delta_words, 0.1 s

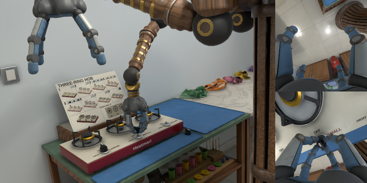R -55 543 1322, 0 100 0, 83 0 -55, 30, tips 0 -25 178, 25 -1 178, 0 24 178, -23 -1 177. L -191 81 717, 0 100 0, 51 0 86, 195, tips 0 110 179, 110 0 179, 0 -110 179, -110 0 179. Base. Camera 661, -2 25 97, 100 10 0

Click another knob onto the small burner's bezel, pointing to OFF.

R right 1 down 6 close 15t500515492i476500486m503478487r518500491 L right 0 tipaway 0 B500500500
